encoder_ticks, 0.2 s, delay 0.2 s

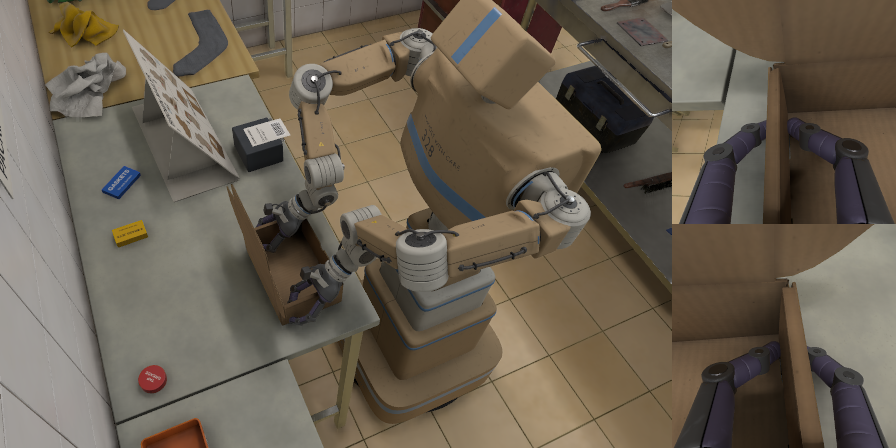R joints 92 2 -117 88 -68 -44 -86, 527 -118 17, 70 -10 -70, -11 -99 4, 4, tips 0 -9 145, 0 11 146. L joints 93 1 -118 92 -68 -46 -86, 521 109 26, 73 7 -68, 4 -100 -6, 5, tips 0 10 144, 0 -11 146. Torso joints 481. Base. Camera 728 680 1189, -28 -53 -80, -91 42 5
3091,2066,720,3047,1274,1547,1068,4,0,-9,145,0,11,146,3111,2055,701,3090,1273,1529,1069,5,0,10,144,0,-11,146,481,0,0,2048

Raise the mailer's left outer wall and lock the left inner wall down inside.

3090,2066,719,3042,1278,1553,1061,0,0,-1,142,0,-10,135,3086,2048,675,3073,1306,1484,1064,0,0,5,143,0,0,142,481,0,0,2048
